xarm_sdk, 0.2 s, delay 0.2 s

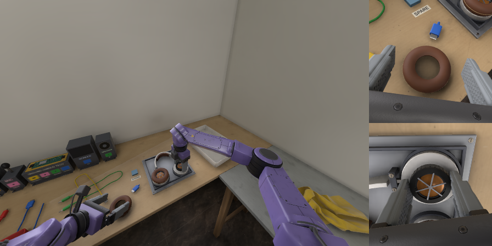R 560 -186 40, 0 0 -100, -96 -29 0, 54. L 470 121 64, 60 -51 -62, -65 -76 -1, 94. Base. Camera 134 -34 570, 80 -32 -51, -38 -93 0
right.set_servo_cartesian([559.8, -185.6, 39.9, -179.9, 0.0, -73.3])
right.set_gripper_position(485)
left.set_servo_cartesian([470.1, 121.3, 63.9, -179.5, -51.3, -40.9])
left.set_gripper_position(848)
base.move(0.0, 0.0, 0.0)

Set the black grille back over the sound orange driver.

right.set_servo_cartesian([560.3, -184.8, 38.6, -179.9, -0.1, -136.2])
right.set_gripper_position(442)
left.set_servo_cartesian([470.2, 121.3, 63.6, -179.5, -51.3, -40.9])
